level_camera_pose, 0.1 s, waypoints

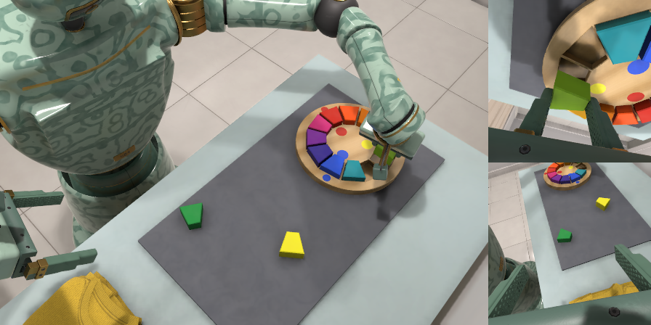R -256 588 282, 64 63 43, 59 -5 -80, 110. L 305 755 549, 25 90 36, -82 0 57, 43. Base. Camera 1600, 0 83 56, 100 0 0
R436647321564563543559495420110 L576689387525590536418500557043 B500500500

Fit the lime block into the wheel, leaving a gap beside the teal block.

L576694387525590536418500557035
